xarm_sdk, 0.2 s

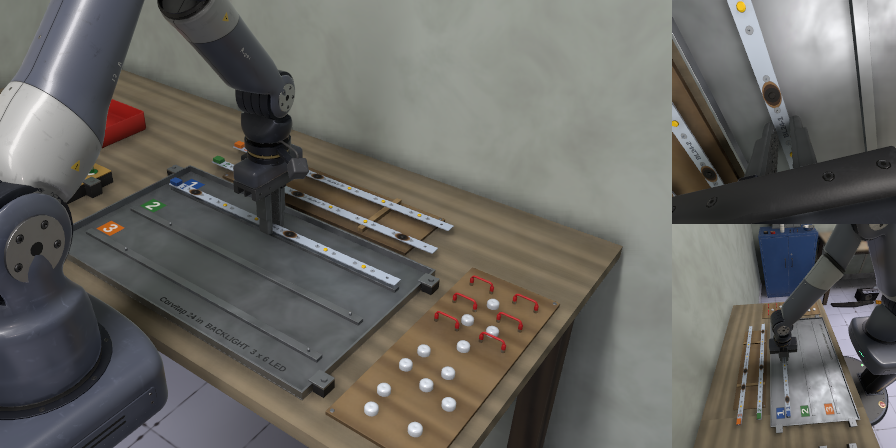R 510 56 18, 0 0 -100, -100 1 0, 16. Base. Camera -195 -599 640, 67 50 -55, 60 -80 1
arm.set_servo_cartesian([509.7, 56.5, 17.9, 179.9, 0.3, -90.6])
arm.set_gripper_position(123)
base.move(0.0, 0.0, 0.0)

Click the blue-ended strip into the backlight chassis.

arm.set_servo_cartesian([509.7, 56.3, 13.3, 180.0, 0.3, -90.6])
arm.set_gripper_position(0)
